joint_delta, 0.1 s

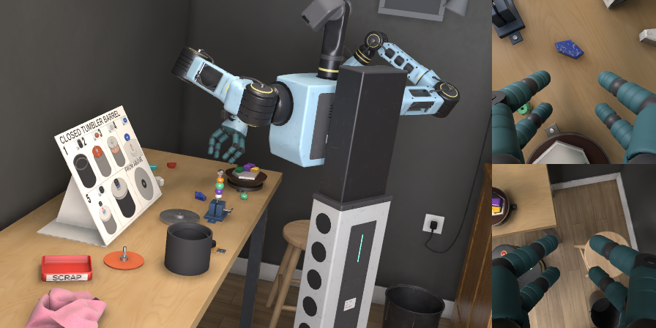R joints 97 110 -64 126 -67 86 -98, 363 -386 332, 47 25 -85, 47 -88 0, 29, tips 19 -23 131, 19 22 131, -19 23 131, -19 -23 131. L joints 103 12 -112 102 -78 100 97, 368 94 126, -9 51 -85, 98 18 1, 45, tips 19 30 131, 19 -30 131, -19 -31 131, -19 31 131. Torso joints 639. Base. Camera -1195 1361 719, 72 -63 -29, -63 -77 12

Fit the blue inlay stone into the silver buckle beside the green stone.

R500500500500499501501501i500501500m500500500r500500500 L486636467538559474670501t500500500i500501499m500501500r500500500 B500500500
